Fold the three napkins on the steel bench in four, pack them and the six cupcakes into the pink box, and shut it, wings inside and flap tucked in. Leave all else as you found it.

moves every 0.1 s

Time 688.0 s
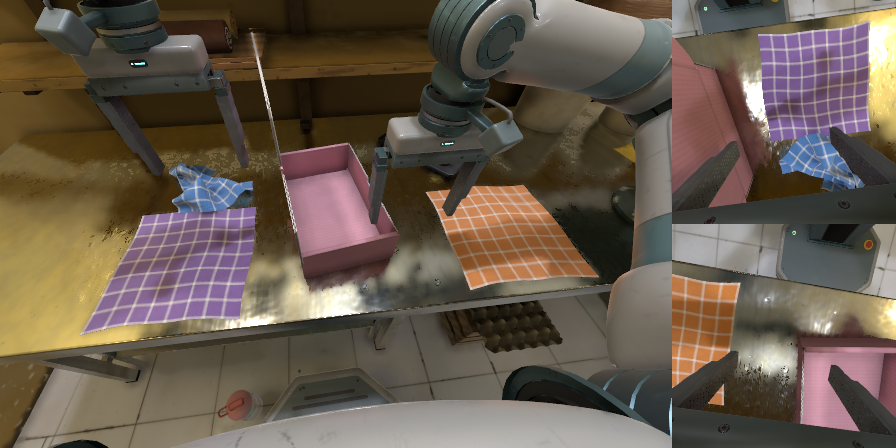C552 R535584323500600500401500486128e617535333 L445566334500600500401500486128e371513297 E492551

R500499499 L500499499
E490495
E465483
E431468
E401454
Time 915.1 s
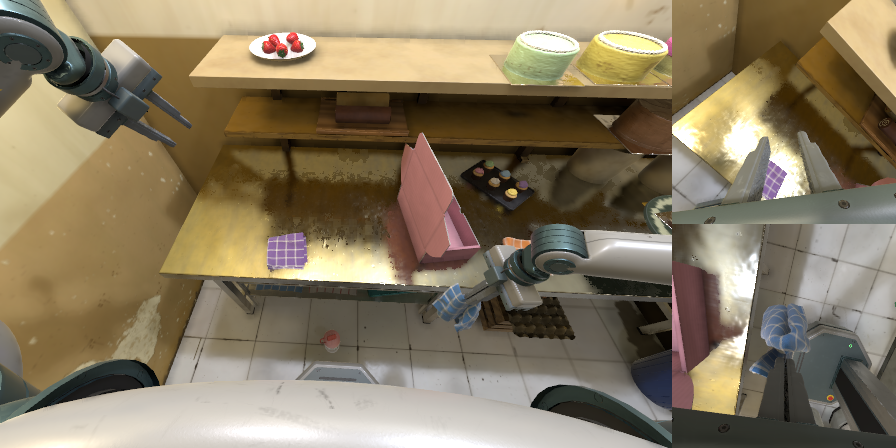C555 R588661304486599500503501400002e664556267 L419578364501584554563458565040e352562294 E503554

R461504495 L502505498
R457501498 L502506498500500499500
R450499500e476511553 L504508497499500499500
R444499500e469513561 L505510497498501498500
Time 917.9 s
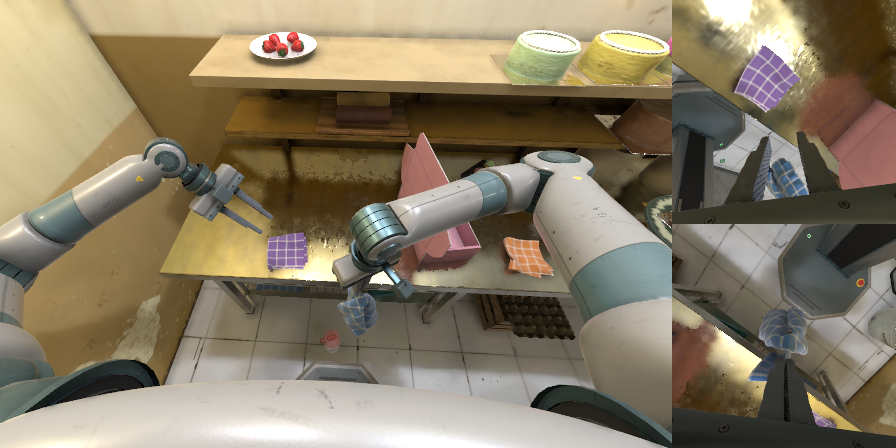C555 R515647306497600504410499457002e598580330 L454639347556583497551468580037e358593287 E503554

R494497500498520499500 L517528490492502492500
R495496500498519500500 L517526491492502492497
R496497500498518500500 L516525492493502493500
R496497500498517500500 L515523492493501493500
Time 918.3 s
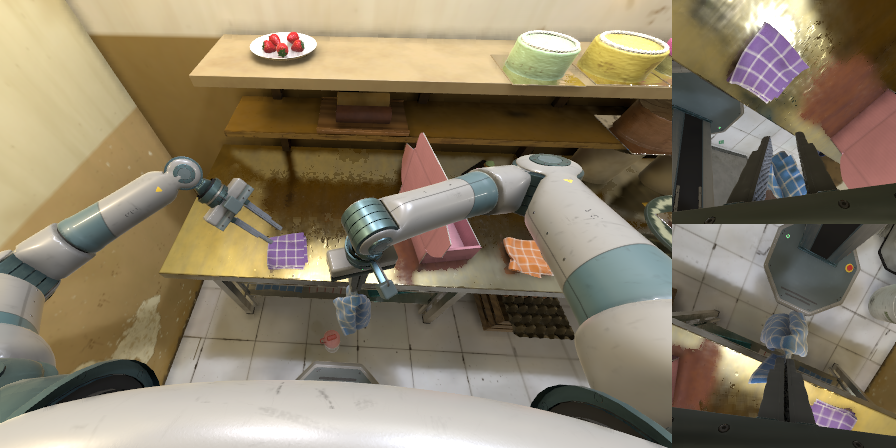C555 R513646307498600502402499478002e595582330 L459649345563576488550471582034e362600287 E503554

R497498500498515500500 L514521492494501494500
R497498500499514499500 L512519493494501494500
R498498500499512499500 L511517494495501495500
R498498500499511500500 L510514495495501496500
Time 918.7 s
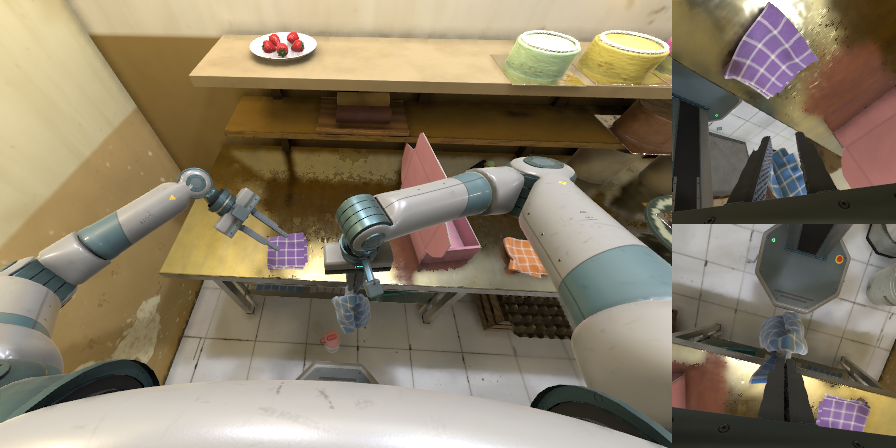C555 R512645307500600501400500494002e593583330 L463655343568571482549473583034e366606287 E503554

R498498500499509500500 L508511495497501497500
R499498499499507500500 L507508496497501498500
R500499499500504500500 L504505497
R500499499500502500500
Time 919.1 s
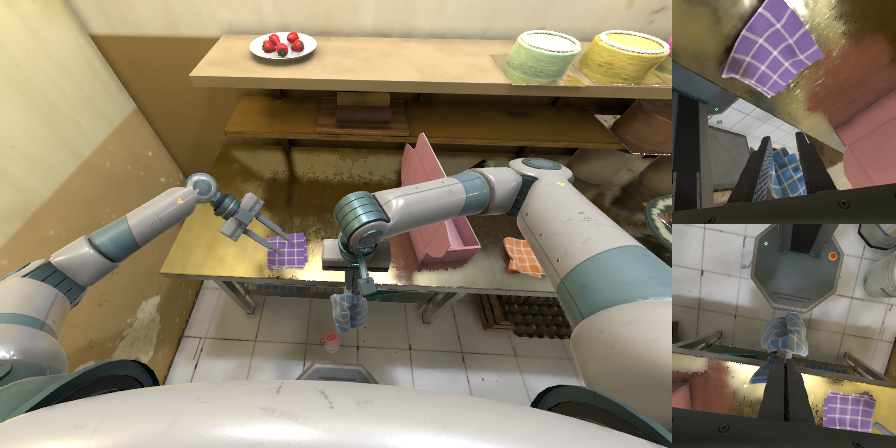C555 R511645307500600500400500502002e593584330 L465658342570568479549475583034e368608287 E503554

L501500499
hold
hold
hold
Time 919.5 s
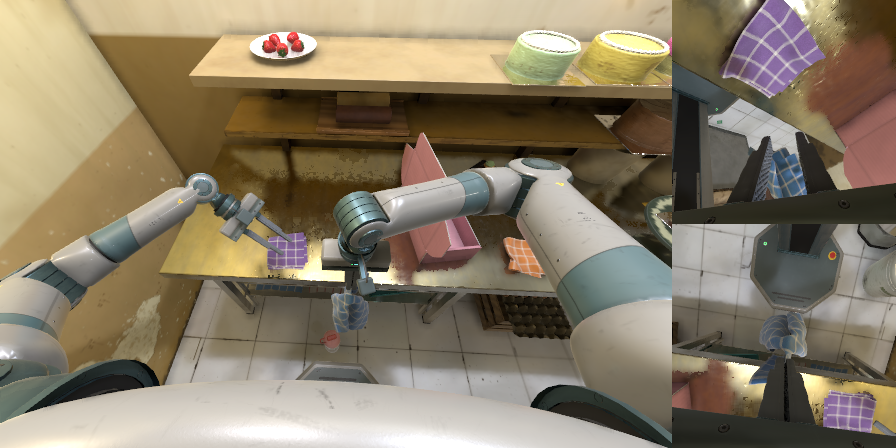C555 R511645307500600500400500502002e593584330 L465659342570568479549475583034e368608287 E503554

hold
hold
hold
hold
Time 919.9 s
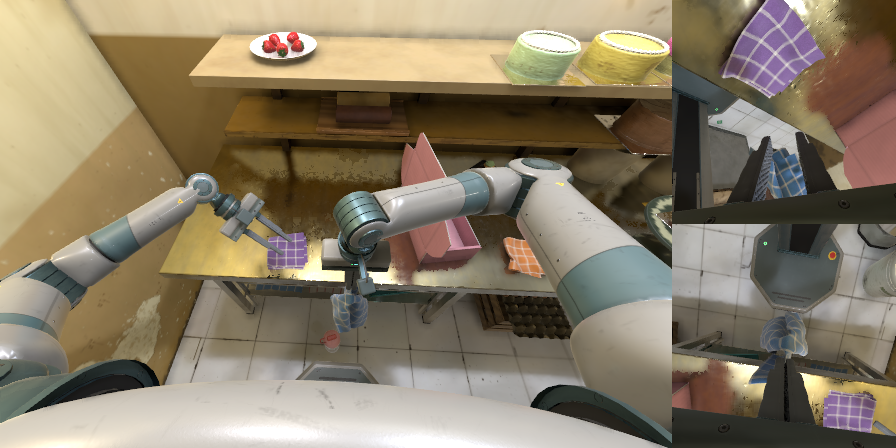C555 R511645307500600500400500502002e593584330 L465659342570568479549475583034e368608287 E503554

hold
hold
hold
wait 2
Re501493502
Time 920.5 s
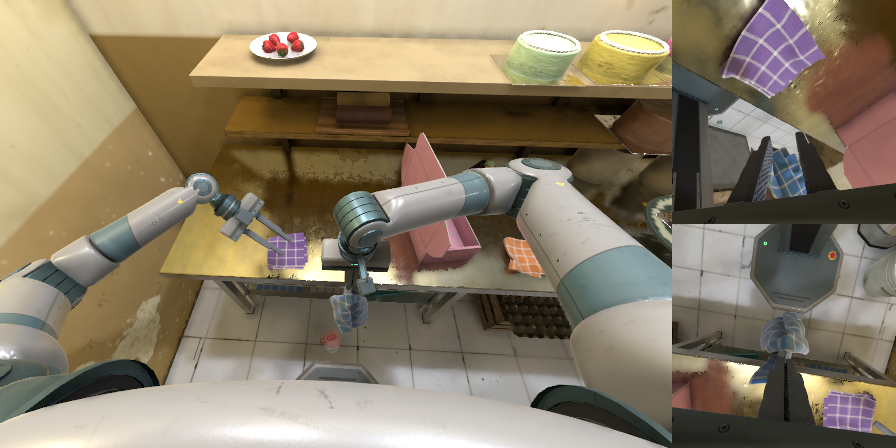C555 R511645307500600500400500502002e593584330 L465659342570569479549475583034e368608287 E503554

Re500482506
Re499471509
Re498464511
Re498460511
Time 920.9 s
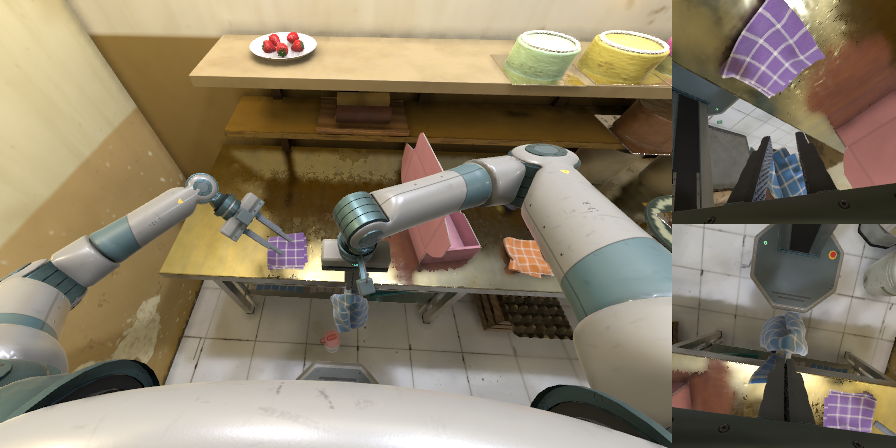C555 R511645307500600500400500502002e592577333 L465659342570569479549475583034e368608287 E503554

R501499498e496460510
Re497470507
hold
hold
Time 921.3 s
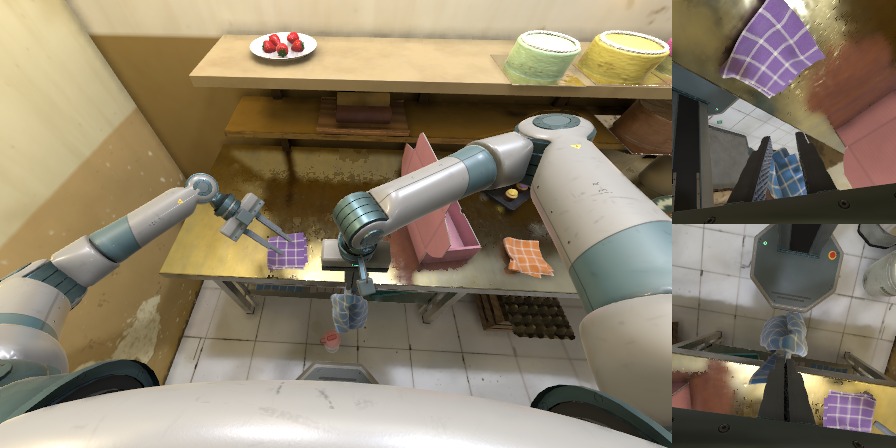C555 R511645307500600500400500502002e590566335 L465659342570568479549475583034e368608287 E503554

hold
hold
hold
hold
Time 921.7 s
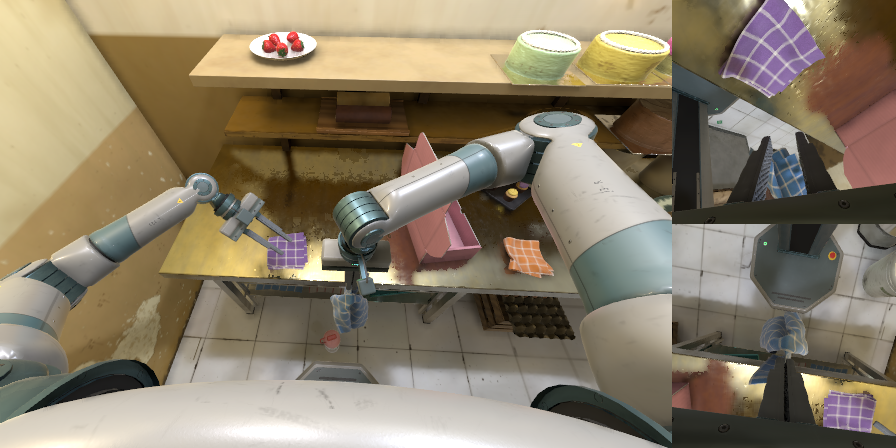C555 R511645307500600500400500502002e590565335 L465658342570569479549475583034e368608287 E503554

hold
hold
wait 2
R499507502
R497515505
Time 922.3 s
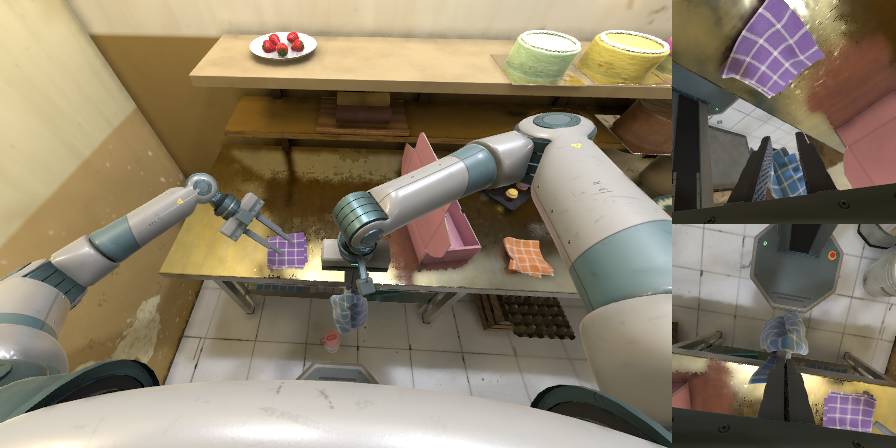C555 R511646307500600500400500502002e590566335 L465658342570569479549475583034e368608287 E503554

R495523508
R493527511
R493525512
R494521514
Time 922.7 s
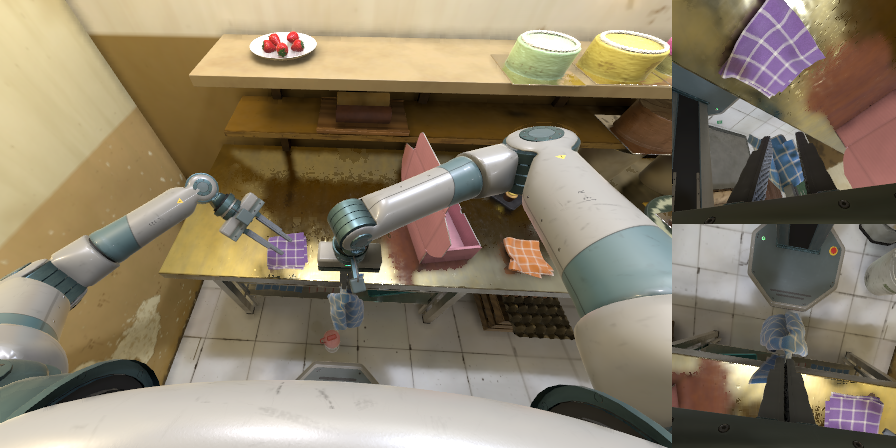C555 R508654311500600499400500502002e589571335 L465658342570569479549475583034e368608287 E503554

R495516517499500500500
R496512521 L502499499
R497510525497500501500e502500499
R497508527496500501500e502497500 L502499499
